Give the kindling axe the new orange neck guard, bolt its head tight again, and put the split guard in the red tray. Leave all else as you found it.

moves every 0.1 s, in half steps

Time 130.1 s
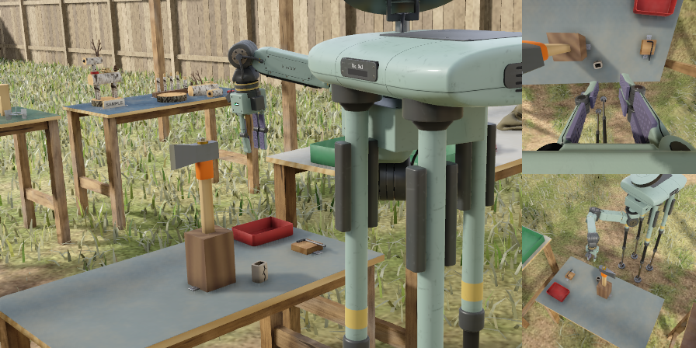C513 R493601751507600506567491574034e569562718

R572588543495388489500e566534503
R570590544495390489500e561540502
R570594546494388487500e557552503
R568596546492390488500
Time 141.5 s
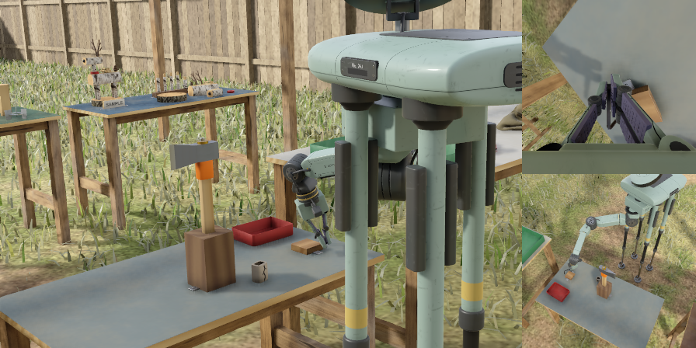C513 R540681788530595511406532485005e585600721

R486462494503512522500
R481486493504518534500
R477502492505522544500
R475510493507524550500
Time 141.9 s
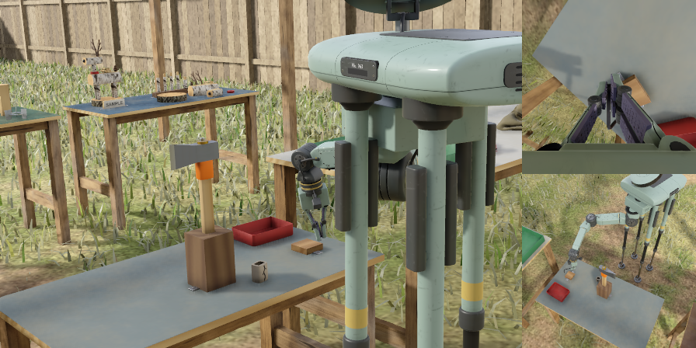C513 R536677786511599512401511496005e594600718

R473510494508528554500
R472510492508528554500e568562456
R470510492509528556500e566574449
R470512490509528558500
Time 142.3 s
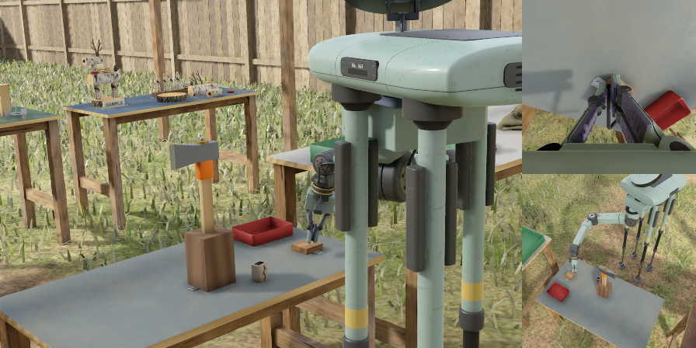C513 R530678785477595519405474515005e608612710

R468512491510532562500
R468510491510532562500
R468510491510532562500
R470508492510530560500
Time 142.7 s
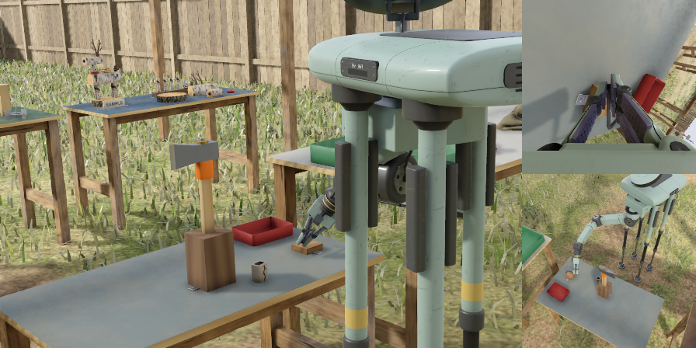C513 R524680783445576534430435531005e618631695

R473508494508526554500
R479512494506520540500
R486518494504516528500
R493520498503508516500
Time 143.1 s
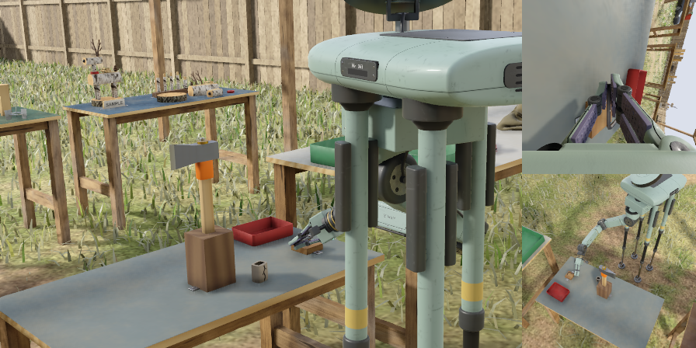C513 R520682782431556546457418536005e617647682

R498518501
R500510500
hold
hold
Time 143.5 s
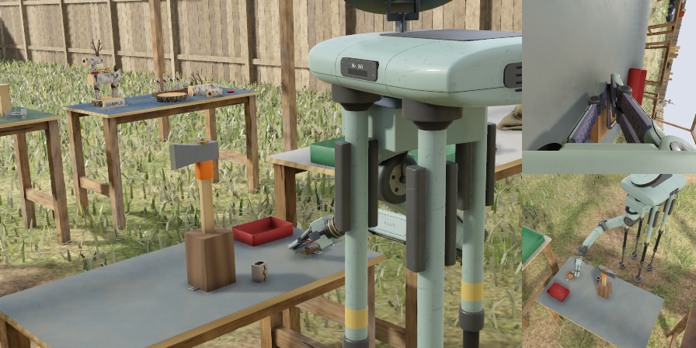C513 R519685782430553548462415537005e617650680

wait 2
R500502500
R500504500
R500506500
R500508500
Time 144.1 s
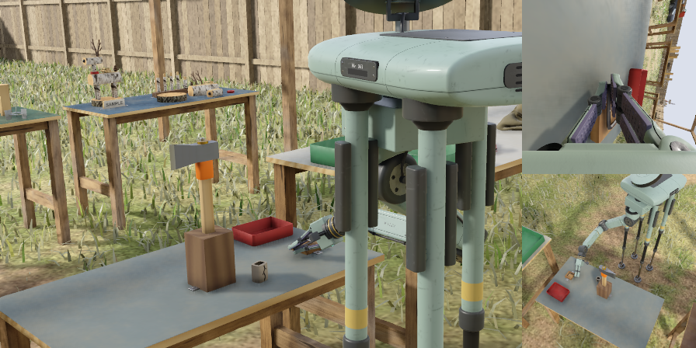C513 R519686782430553548461415537005e616650680

hold
R500504500
hold
hold
R500502500500500500510
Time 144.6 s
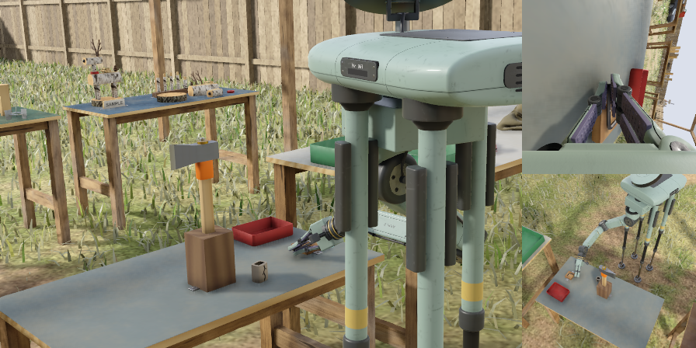C513 R519686782430553548461415536005e616650680

R500502500500500500509
hold
hold
R500500500
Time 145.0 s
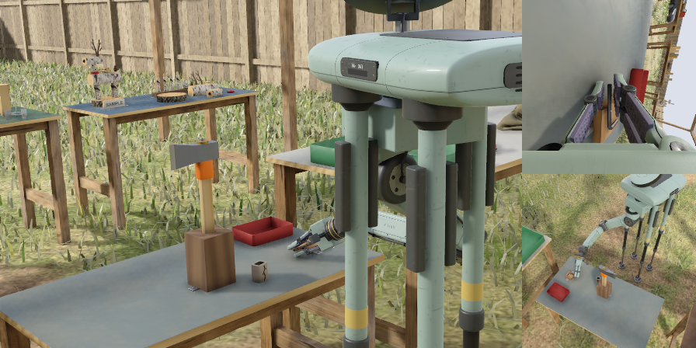C513 R519687782430553548461415536015e616650680

hold
R500500500500502500500
R501500502
R501502502501504498500
R501502502503506497500
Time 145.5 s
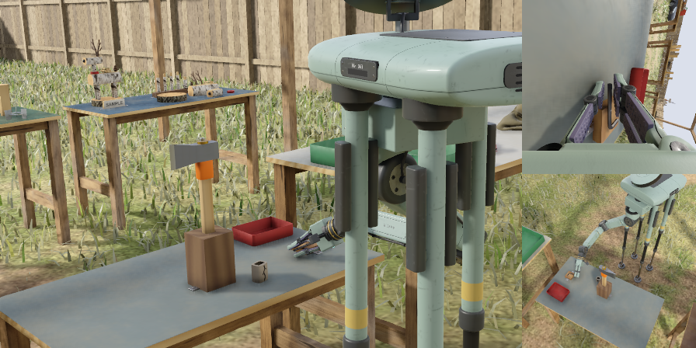C513 R519687782430553549461415536015e616650680

R501502502503508497500
R501500504503508497500
R501502504503508497500
R501502504503508497500
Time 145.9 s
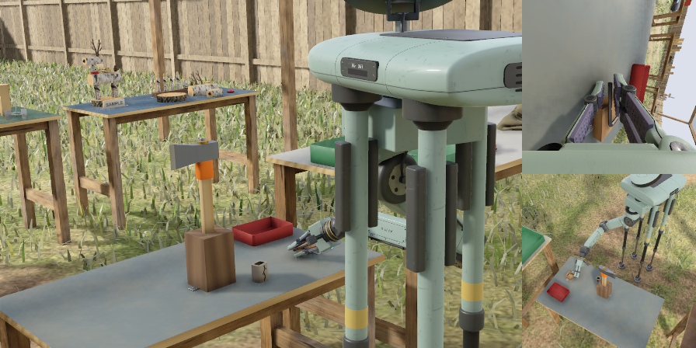C513 R519687783435553554461415537015e615653678

R501502504503508497500
R501502502503506497500
hold
hold
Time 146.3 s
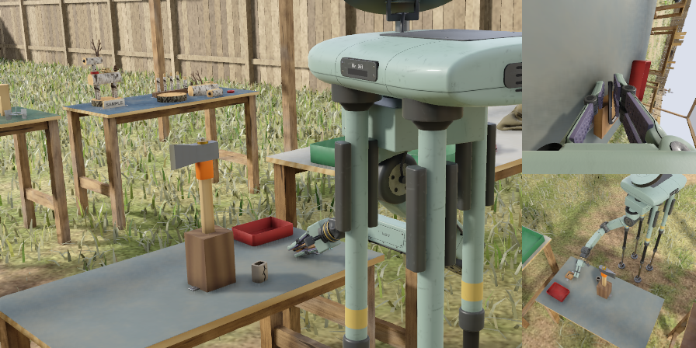C513 R520687783438553558461415536015e614655677

hold
R498502501500500500485
hold
hold
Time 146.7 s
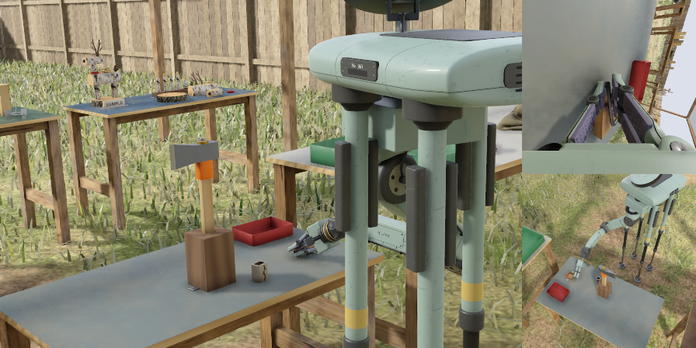C513 R519687783438553558461415536007e614655677

hold
hold
hold
hold
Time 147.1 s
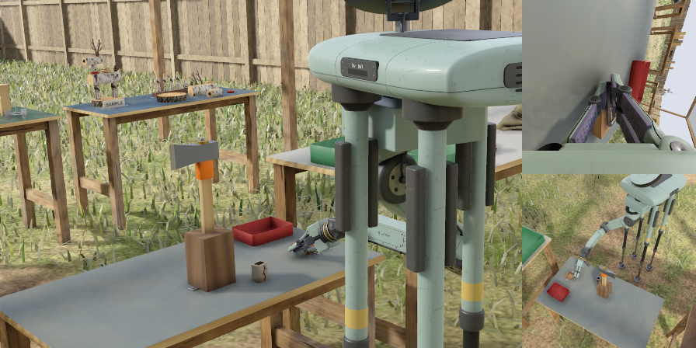C513 R519687783438553558461415536005e614655677

hold
R502494499
R500482500498502501500
R491454498494504502500
R477428494488508502500
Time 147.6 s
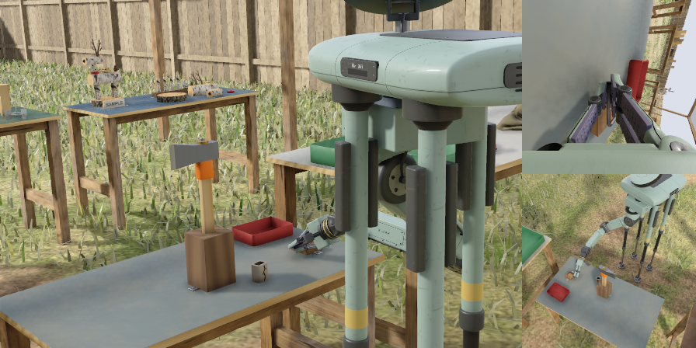C513 R519683783439554558462416538005e614654678

R458406492476514505500
R440396487465522509500
R428390482457526509500
R425390481455528510500
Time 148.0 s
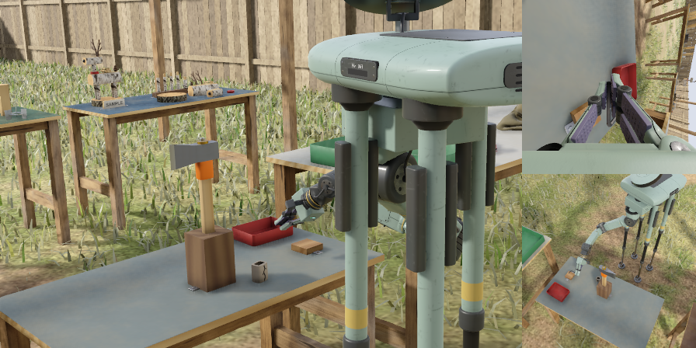C513 R508663780444564553472425561005e608648690

R423386481455528510500
R423390481455528510500
R423390481455528511500
R423390481455528511500
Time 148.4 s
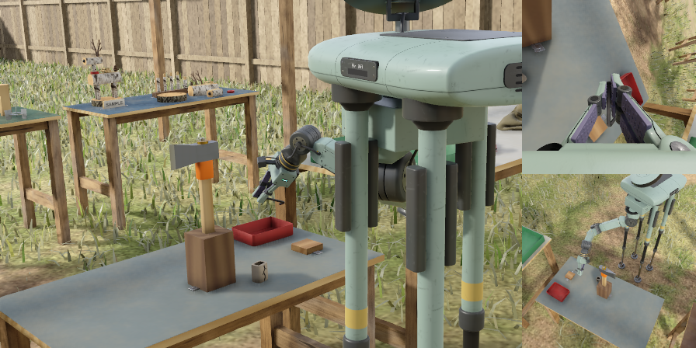C513 R492640776448575541491448585005e594632710

R425390481455526511500
R425388481455526510500
R426390483455528510500
R423386481455528510500e404412533
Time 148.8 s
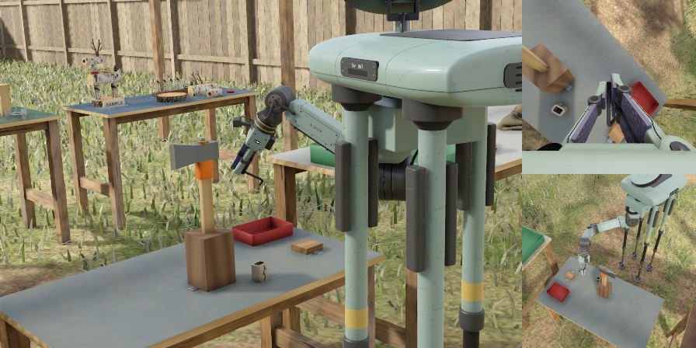C513 R477617773449583524512479597005e576613721

R423390481457528511500e400420522
R423388481457528511500
R423390481455528511500
R425390481455526510500
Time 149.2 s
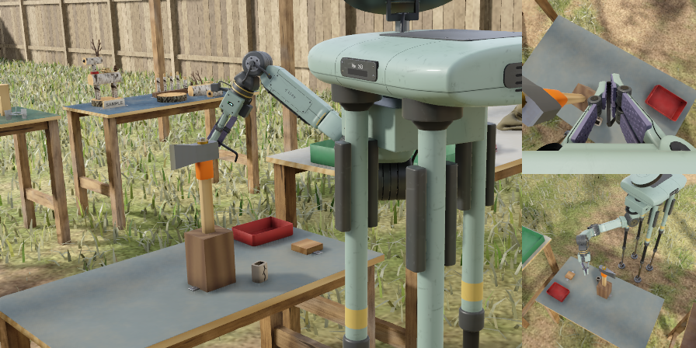C513 R463598769447584510529507596005e556595724

R425390481457526509500
R430394482459526510500
R437408484465524509500
R451430490473520506500
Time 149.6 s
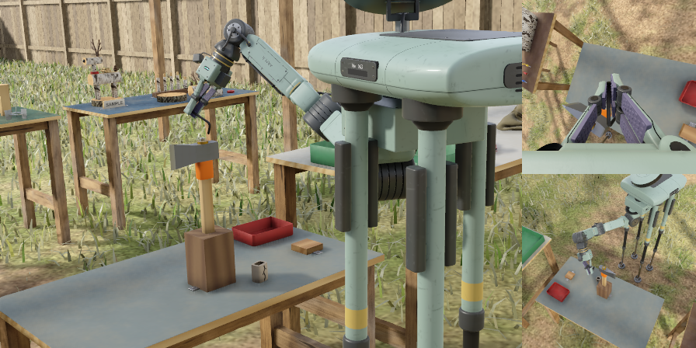C513 R448575765442581494543537582005e537575719

R469454495483514505500
R483474499490508503500
hold
R498498501
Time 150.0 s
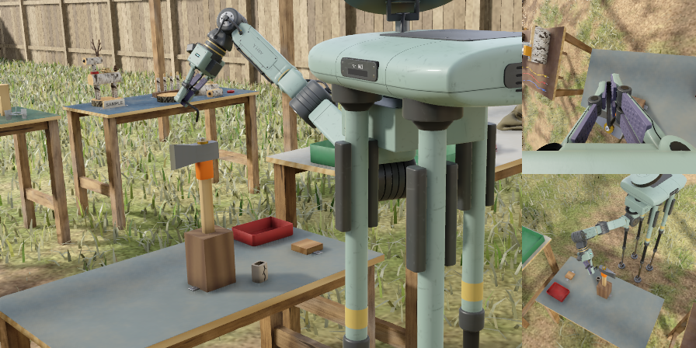C513 R443567764439579489549547573005e530568714

hold
hold
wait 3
R502504493
R506508484
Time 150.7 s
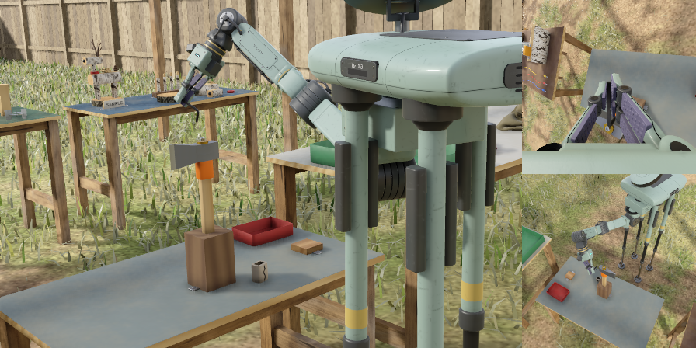C513 R443567764440579490549547573005e531568715

R512516463498502501500
R519522444498504501500e550570533
R521528437e550578527
R519526444498502501500
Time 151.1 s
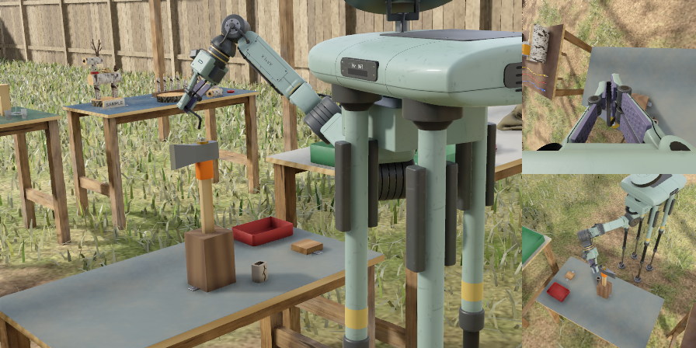C513 R446571754439579491551547572005e540581721

R512524463
R506518484
R501514496
R500508500
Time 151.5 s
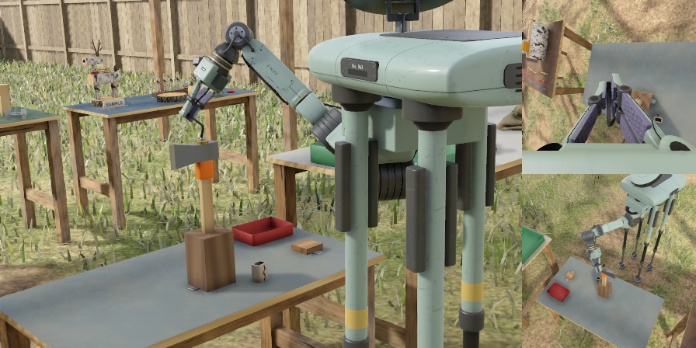C513 R447575749439578491551548571005e544587722

R500504500
R502502499
R501504498
R503504497
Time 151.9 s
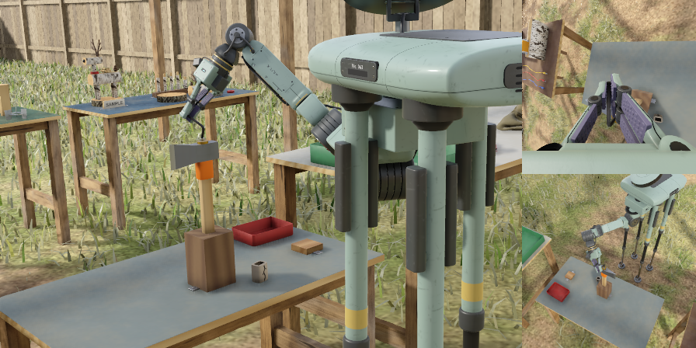C513 R447576749439579491551548572005e544588722

R503502497
R502504499499500498500
R497510503491500490500
R492520509482500481500
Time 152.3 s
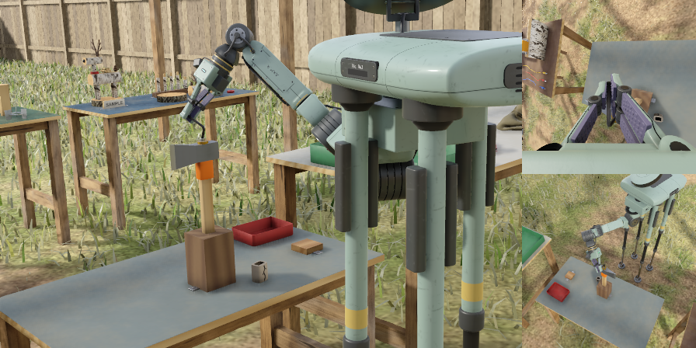C513 R447576749440579489552549570005e543587722

R488526510476500476500
R486526510476500476500e447444476
R488526510478500477500e441446472
R492522509479500479500e439448464
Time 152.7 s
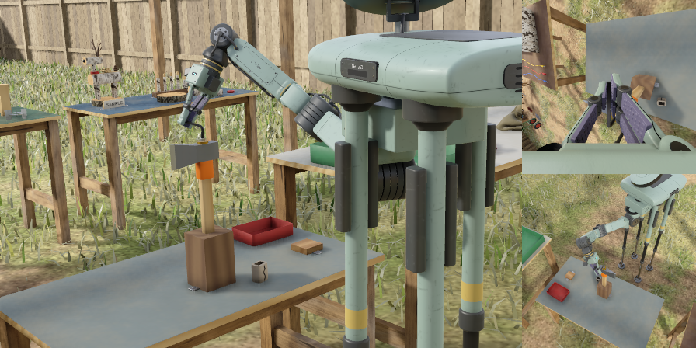C513 R445581751454585475560551562005e532576717

R495514506
R499506502496502495500
hold
hold
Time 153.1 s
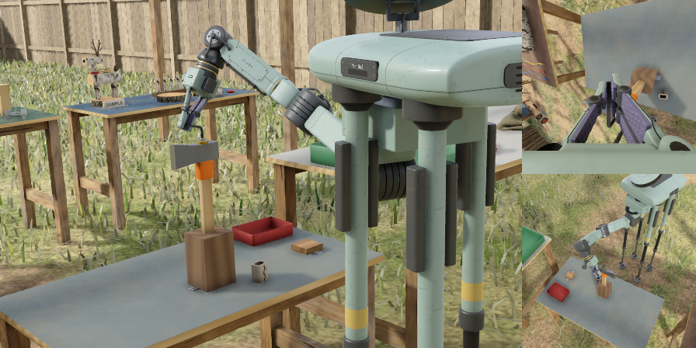C513 R445583752459586470563551559005e527573714

hold
hold
R500494500
R501486502
R500474506504500505500
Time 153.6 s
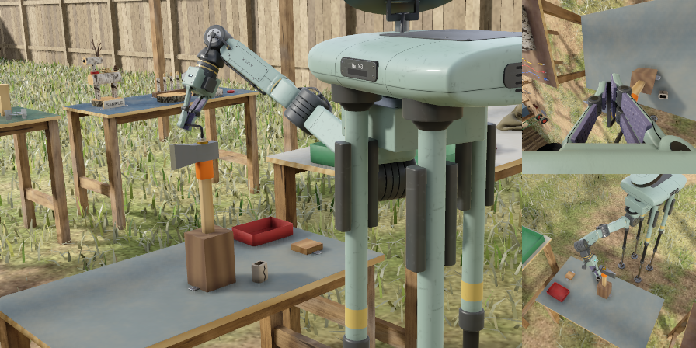C513 R445582752458586470563551559005e527572714

R498466513511500507500
R497460524519500513500
R497458530522500516500
R496458537525502520500
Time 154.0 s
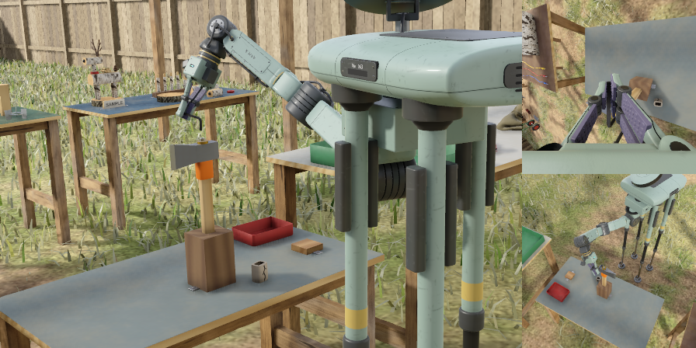C513 R444574756452585479559549564005e529568714

R496458537525502522500
R497466530522502518500
R499472523517502514500
R498482515511500509500
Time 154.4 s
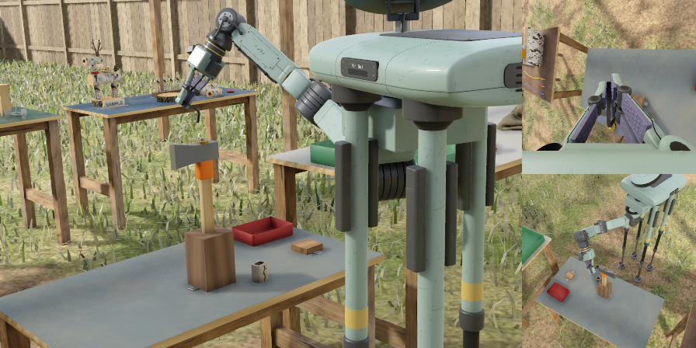C513 R443567763441581493554545571005e534568716

R498490509506500506500
hold
R501500502
hold
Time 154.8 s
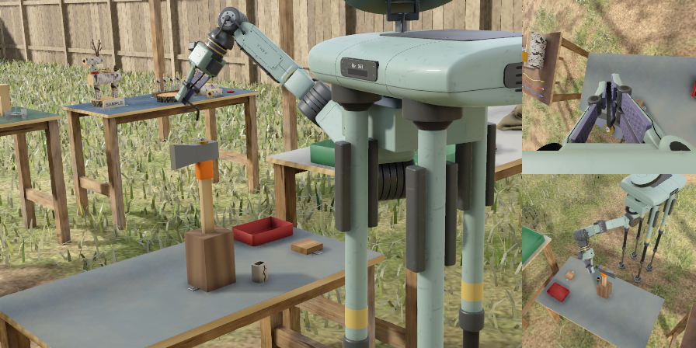C513 R443566764439579495553545572005e536569717

hold
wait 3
R500502494
R503508482
R509518462500498500500
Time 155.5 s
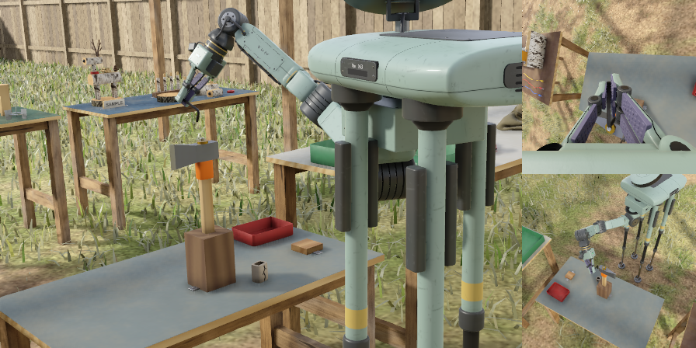C513 R444567761439579496553545572005e537570717

R514526443
R515530439499498498500e539556519
R514530443499496498500
R507526462
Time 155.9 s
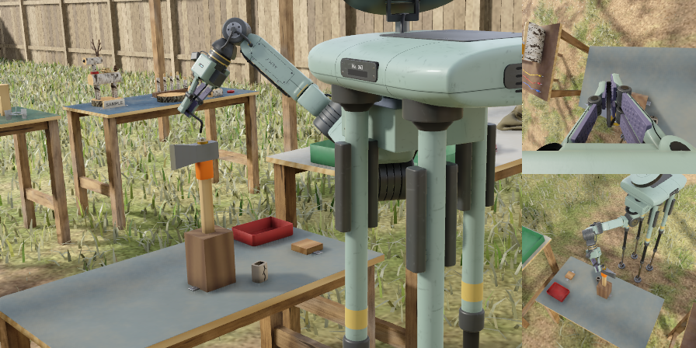C513 R446573750439579495552544574005e546581722

R503518482
R501512498
R500508500
R500506500
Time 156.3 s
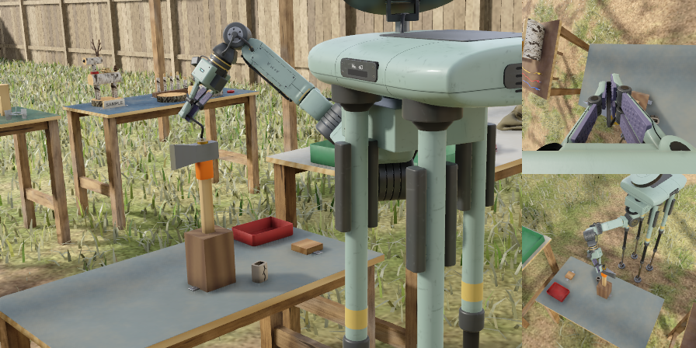C513 R447575749440580494551544573005e547583722

hold
R503502497
R503502497
R503502497
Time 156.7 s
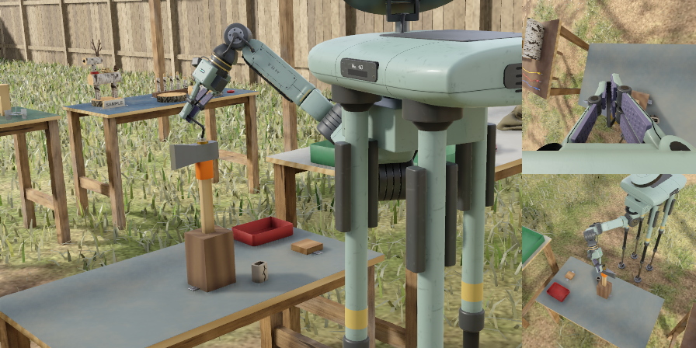C513 R447576748440580495552544574005e548584723

R501502498498500499500
R497510503491500490500
R490518509482500481500
R487524512476500476500
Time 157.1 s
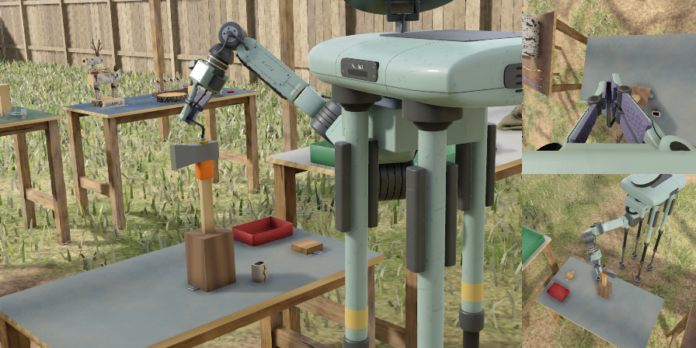C513 R446578749447584487555546570005e543581721

R487524512476500476500
R488524510478502477500
R490522509482502481500
R495514504490502488500
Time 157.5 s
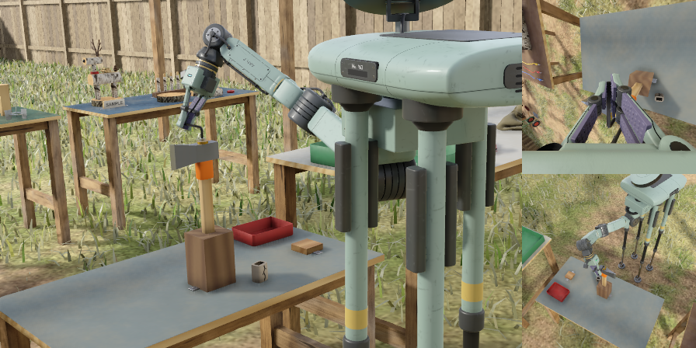C513 R444582751460588474562547562005e529573715

R499506502496500495500
hold
hold
hold
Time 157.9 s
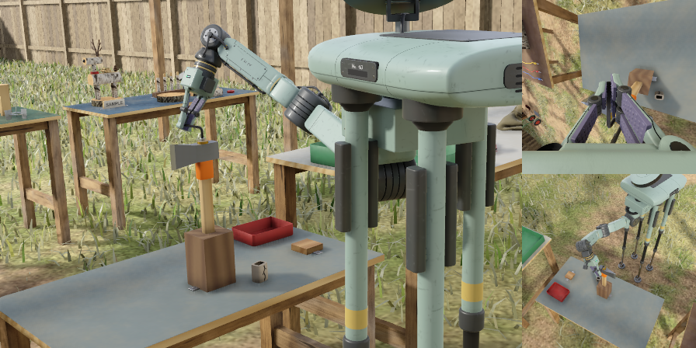C513 R444583752461588473563547562005e527572714

R501498502501508502500
R506498505501516502500
R512498511501524502500
R516498512500532500500
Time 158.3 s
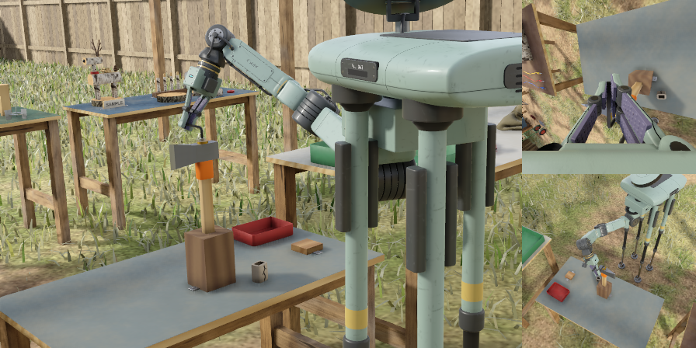C513 R445583753457588478568547556005e532574717

R521498513500536500500
R522498512498538501500
R524498511498538501500
R524498510498538499500
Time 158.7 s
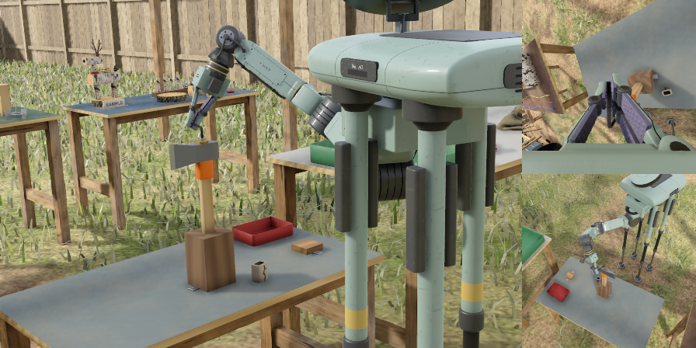C513 R450583755452587491581548535005e542579721

R525500507498538499500
R527498506498538499500
R526498505498538499500e533512507
R528498502498538499500
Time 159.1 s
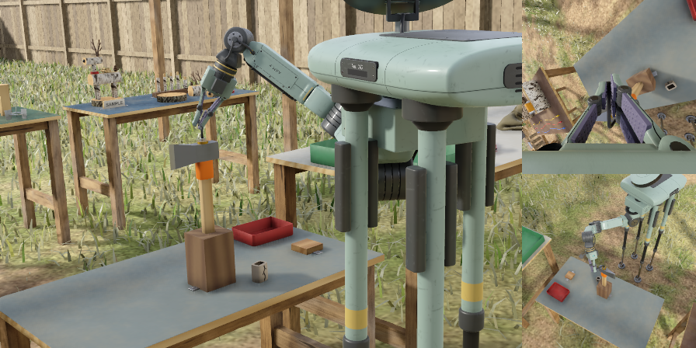C513 R455583756451587504587548513005e551581723

R527498500498538499500
R529498498498538499500
R528498496498538499500
R527498494498538499500
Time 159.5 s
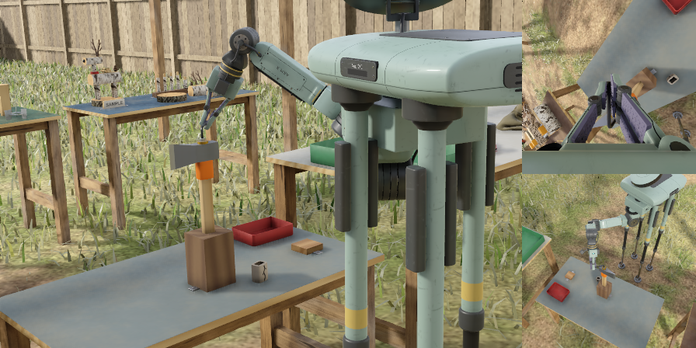C513 R460583756454587516587548490005e557582723

R527498492498538499500
R526498490498536499500
R520498492496530499500
R516498491496522499500
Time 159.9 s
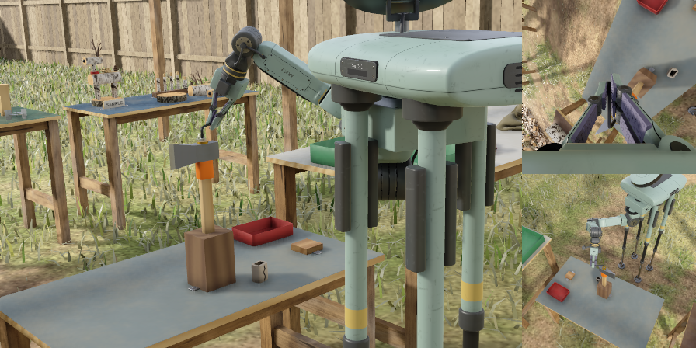C513 R464583755458587526583548471005e562581723

R508498493498512499500
R505498494498506499500
hold
hold
R499498498496494499500
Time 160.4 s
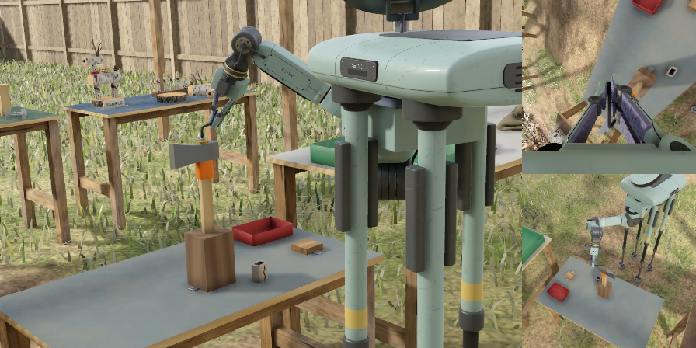C513 R465583755459587527582548469005e562581723

R496500499493488498500
R494500500493486498500
R492500500496486499500
R494500500496490501500
